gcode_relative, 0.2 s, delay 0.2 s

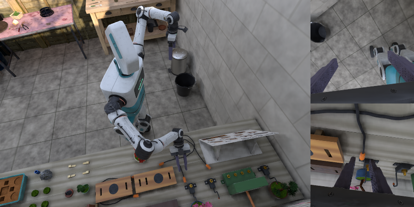R 514 -398 64, 28 -65 -71, 92 39 0, 35. L 309 314 441, 0 0 -100, 0 -100 0, 128. Base. Camera 464 -700 1273, -17 54 -83, 97 23 -6

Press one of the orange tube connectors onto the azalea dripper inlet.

T1 G91 G1 X8.0 Y-19.8 Z-12.9 A0.0 B-0.1 C0.5 S35.1
